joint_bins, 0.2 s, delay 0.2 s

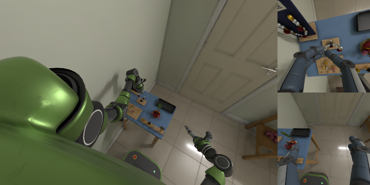R joints 16 -23 121 58 -78 44, 465 -189 275, 76 11 -64, 14 -99 0, 126, tips 0 -75 146, 12 74 147, -12 74 147. L joints 20 23 67 33 -101 54, 599 350 174, 20 6 -98, -26 -96 -12, 3, tips 0 10 146, 12 -8 146, -12 -12 147. Torso joints 810. Base. Head 32 56. Camera 93 39 1024, 47 30 -83, 54 -84 0

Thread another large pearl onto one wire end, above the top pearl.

128 128 128 128 128 128 255 128 128 128 128 128 128 128 128 128 128 128 125 128 130 126 0 128 128 128 128 128 128 128 128 128 128 128 128 128 128 128
